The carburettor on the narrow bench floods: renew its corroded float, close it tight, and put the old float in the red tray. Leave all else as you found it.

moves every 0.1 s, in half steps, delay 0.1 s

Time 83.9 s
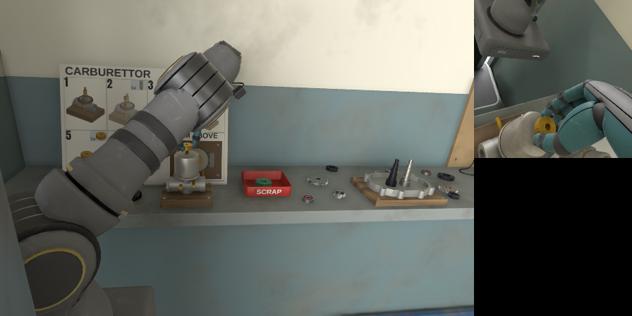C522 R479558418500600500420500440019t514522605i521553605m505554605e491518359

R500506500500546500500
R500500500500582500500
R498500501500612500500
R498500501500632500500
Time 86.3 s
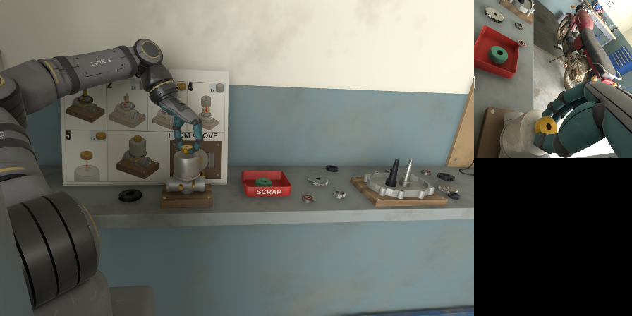C522 R480560419500600500589500454019t512522604i520553605m506555605e416528362

R497500500500554500500t504517495
hold
hold
hold
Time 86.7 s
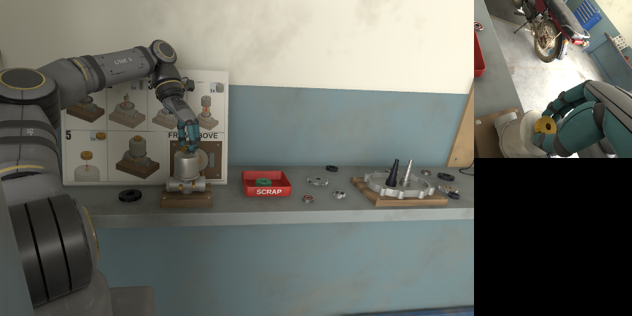C522 R480560418501600500561500420019t513522604i520553605m506554605e426527369

hold
R497498502t502509498i499495499m500496499
R497498502500496503500t499500500i500499500m500499500
R497498502500478503500t500499500i500501500m500501500
R497498502498452501500t500498500i500501500m500502500
R497498502500416500500t500498500i500502500m500502500
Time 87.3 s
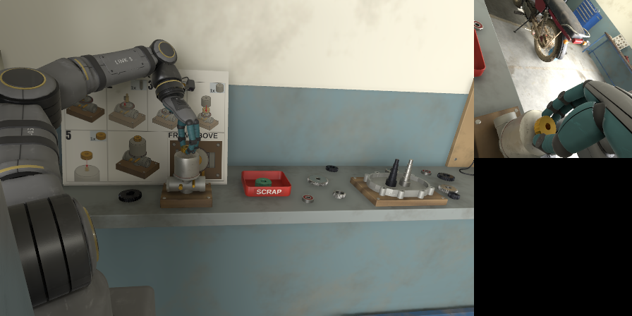C522 R480560418500600500561500421022t513521605i520554606m506555605e426527369

R497498502500386500500t500497500i500502500m500502500
R498496501500366500500i500506500m500504500
R497496500500356500500i499506499m499505500e461414374
R500498500500354500500t500499500i500503500
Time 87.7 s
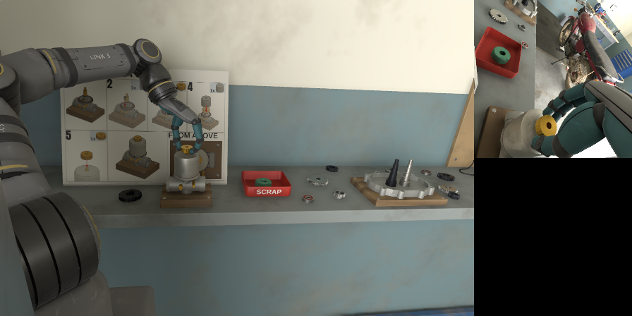C522 R479560419500600500594500465028t513518605i520558606m506559605e415521357

R500500500500354500500m499501500
R500500500500356500500t499500500i500499500m500499500
R500500500502356499500
R500500500502358499500
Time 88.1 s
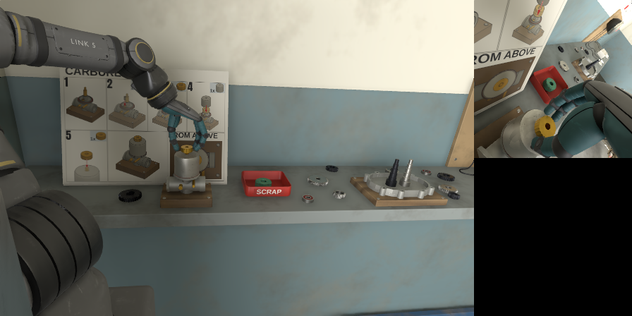C522 R479559419499600500589501546032t513517605i520562606m505562605e419504337

R503504500502360499500
R503508500500362500500
R502510503499364498500
R502508503499362498500
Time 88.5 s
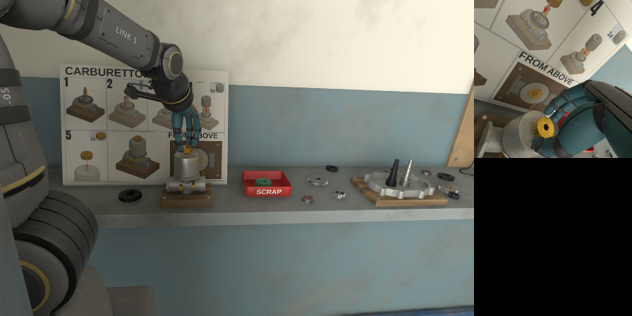C522 R479558418499600500529500596031t512517605i520561605m505561605e447489323

R502502503502358499500
R501498502503356500500
R501498502503356500500
R503498500501356502500
